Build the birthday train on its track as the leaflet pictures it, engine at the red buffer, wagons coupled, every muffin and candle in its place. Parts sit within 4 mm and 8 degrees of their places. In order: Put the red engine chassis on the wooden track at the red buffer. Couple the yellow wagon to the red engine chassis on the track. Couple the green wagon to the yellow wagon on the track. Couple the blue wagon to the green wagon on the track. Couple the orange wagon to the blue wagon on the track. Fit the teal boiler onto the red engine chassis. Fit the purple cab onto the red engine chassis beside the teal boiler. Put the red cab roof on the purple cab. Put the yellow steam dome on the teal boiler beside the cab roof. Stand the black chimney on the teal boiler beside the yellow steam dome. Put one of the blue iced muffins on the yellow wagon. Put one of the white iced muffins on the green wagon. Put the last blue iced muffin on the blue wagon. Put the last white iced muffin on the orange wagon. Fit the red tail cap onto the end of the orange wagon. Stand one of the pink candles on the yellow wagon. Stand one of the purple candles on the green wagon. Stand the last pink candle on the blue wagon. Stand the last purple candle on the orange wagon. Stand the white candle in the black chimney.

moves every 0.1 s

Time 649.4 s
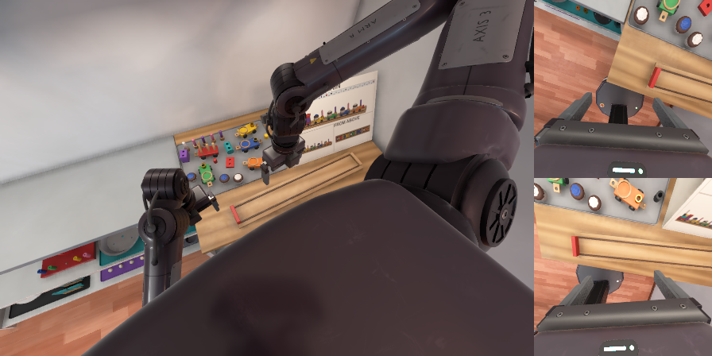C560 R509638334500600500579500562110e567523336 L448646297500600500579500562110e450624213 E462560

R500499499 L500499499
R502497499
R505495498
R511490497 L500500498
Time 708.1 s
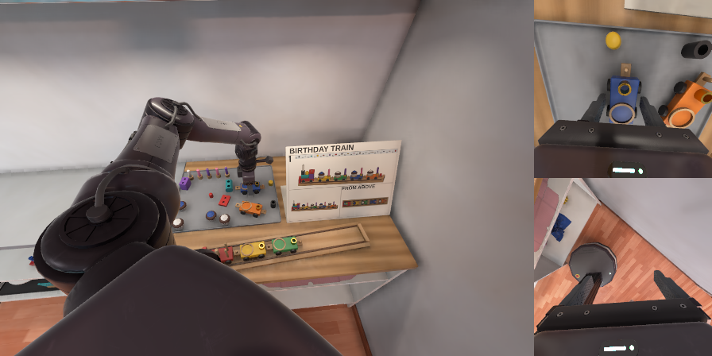C548 R600617209500600500574500433110e582519143 L479678394500600500509500400061e443564345 E542548

L500499499500500500460
L500499499500500500460
hold
L499499499500500500460
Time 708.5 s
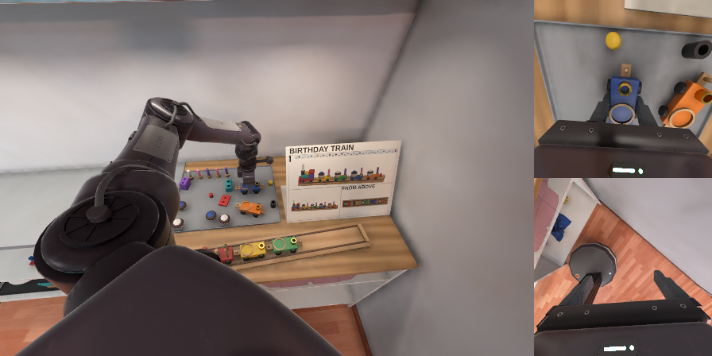C548 R600617209500600500574500433110e581519143 L479678394500600500509500400044e443564345 E542548

L500499499500500500490
L500499499500500500490
L500499499500500500490
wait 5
L500493497
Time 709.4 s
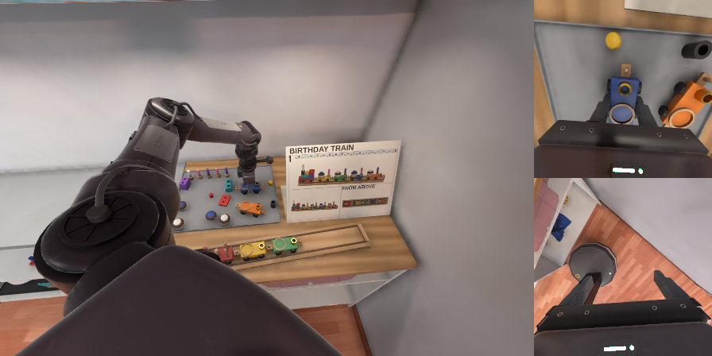C548 R600617209500600500574500433110e582519143 L479678394500600500509500400043e443564345 E542548

L501485493
L503473483
L506465471500499500500
L511467458
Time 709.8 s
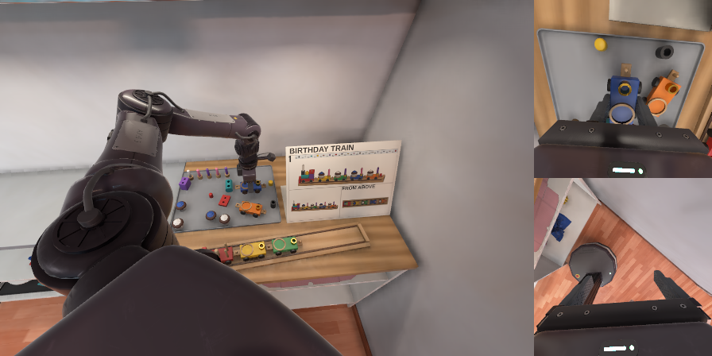C548 R600617209500600500574500433110e582519143 L481666385500600501510501401043e434559343 E542548

L517475449500498500500e480490493
L522485445e493494498
L527494446499499500500
L532499449499498500500
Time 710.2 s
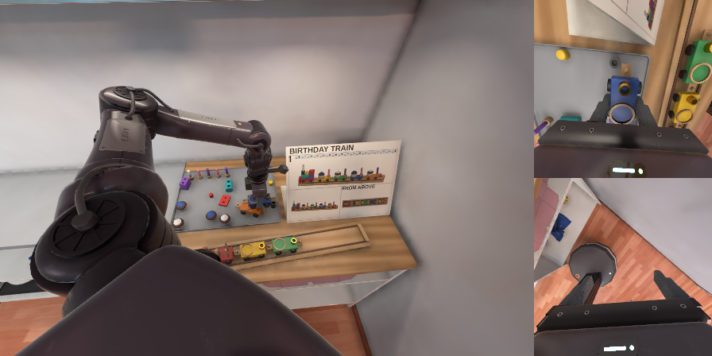C548 R600617209500600500574500433110e582519143 L490661365500600501512501401043e429556341 E542548

L536500452
L540499457500498500500e533503511
L543500461e540503511
L549499466500499500500e549505510
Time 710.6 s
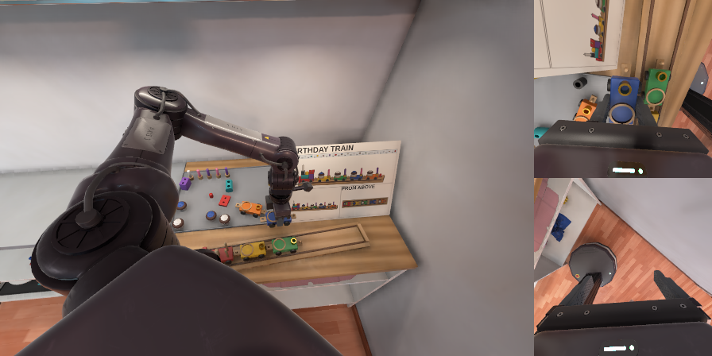C548 R600617209500600500574500433110e582519143 L510661344499600501515501401043e442558345 E542548

L552499469499498499500e553504507
L553499475
L551499480500499500500
L541504486500499500500
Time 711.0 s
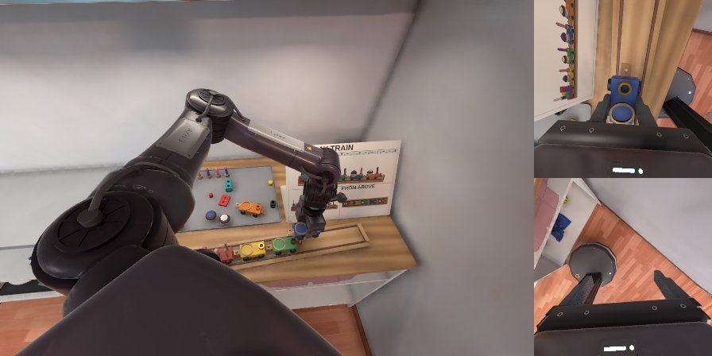C548 R600617209500600500574500433110e581519143 L533661334499600500517500402043e465560347 E542548

L531508491500499499500
L517515495
L507520498
L501518500
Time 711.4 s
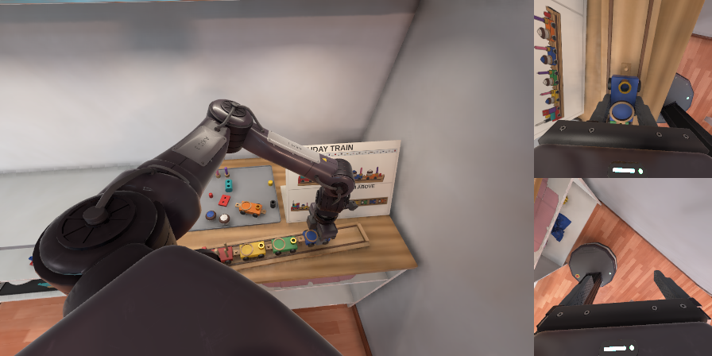C548 R599617209500600500574500433110e581519143 L540668332500600500518500402043e475565345 E542548

L499511501
L499505500
hold
hold
hold
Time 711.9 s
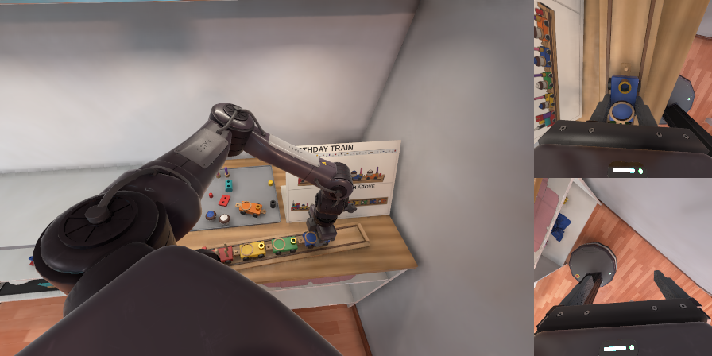C548 R600617209500600500574500433110e581519143 L540671332500600500518500402043e476567344 E542548

hold
hold
L498499501
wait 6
L499501500500500499500
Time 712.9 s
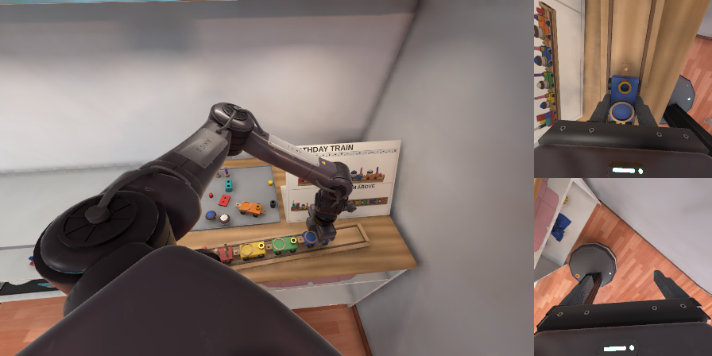C548 R600617209500600500574500433110e581519143 L540670332500600500518500402043e475566344 E542548

L499502500501500498500
L499503500501500497500
L499504500
L499505500
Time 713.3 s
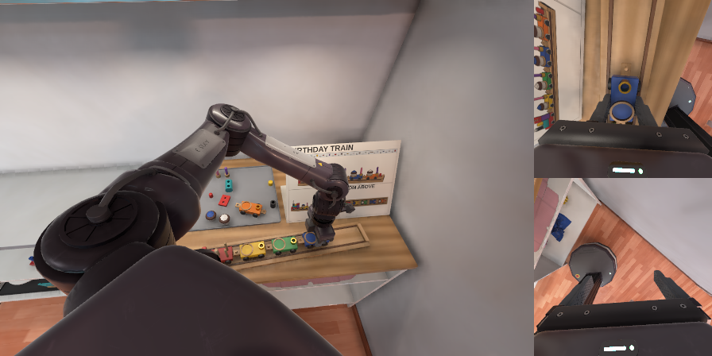C548 R600617209500600500574500433110e581519143 L540672332503600501518500402043e474567345 E542548

L499504500
L499504499e505500499
L499504500
L499502500
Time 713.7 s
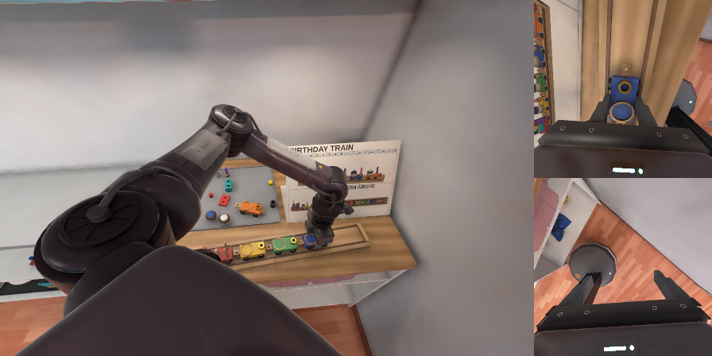C548 R600617209500600500574500433110e581519143 L540674332503600501518500402043e475567344 E542548

hold
hold
L499501500500500500512
hold
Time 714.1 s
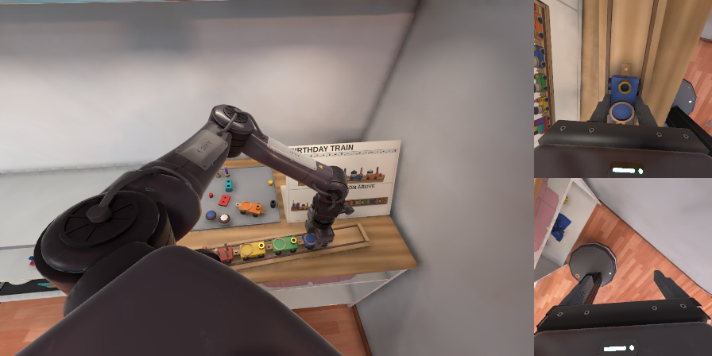C548 R600617209500600500574500433110e581519143 L540674332503600501518500402043e475568344 E542548

hold
hold
hold
hold
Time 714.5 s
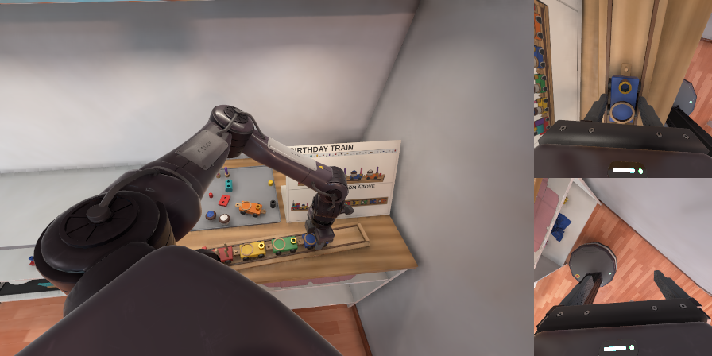C548 R600617209500600500574500433110e581519143 L540674332502600501518500402055e475568344 E542548

hold
hold
L499492500
L498484500
L495476502
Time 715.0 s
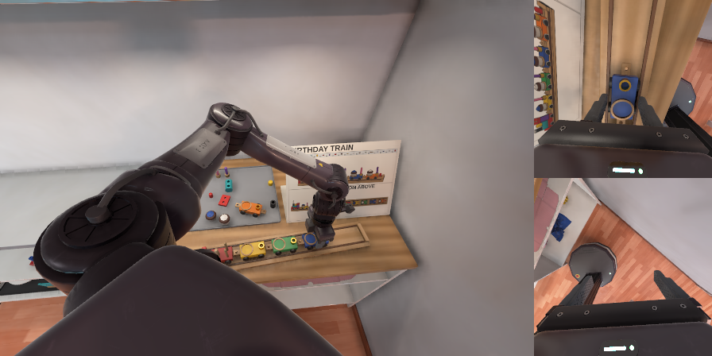C548 R600617209500600500574500433110e581518143 L540671332503600501518500402055e474566345 E542548

L490472505500502500506
L478478512500505500500
L467489519500507500500
L455497525499509501500e462490503
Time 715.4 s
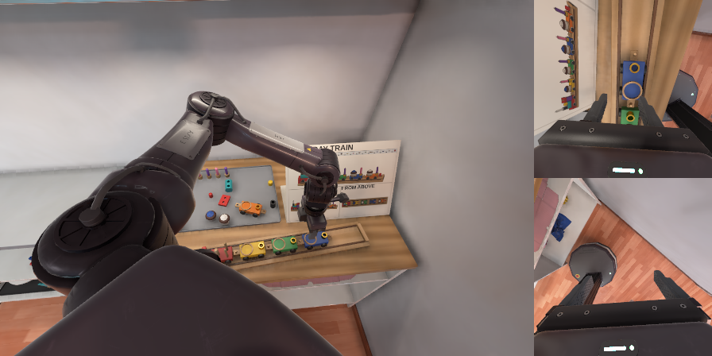C548 R599617209500600500574500433110e581518143 L531662338503600501512501401061e463561347 E542548

L446499530499511501500e454489500
Re502502501 L442499533500512501500e450491497
L441500533500512501500e451493493
L442500532500512501500e455494490
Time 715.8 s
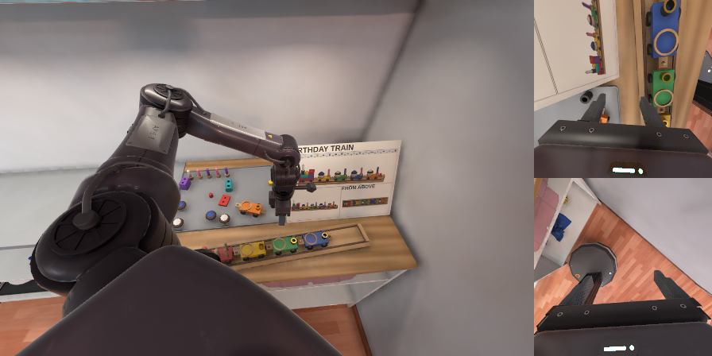C548 R600616209500600500574500433110e581518143 L507662351501600500494500400061e442557345 E542548

L443501532500511501500
L449507528500510501500
L458512524501509501500
L471514516501506501500
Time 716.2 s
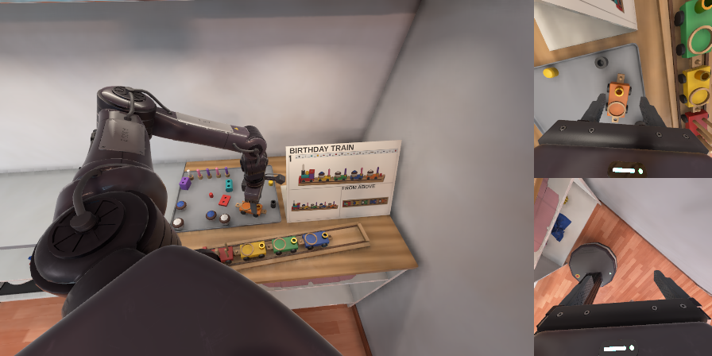C548 R600616209500600500574500433110e582519143 L485665364500600500479500402061e427556340 E542548

L483511509500503500500
L492506504500502500500
hold
hold
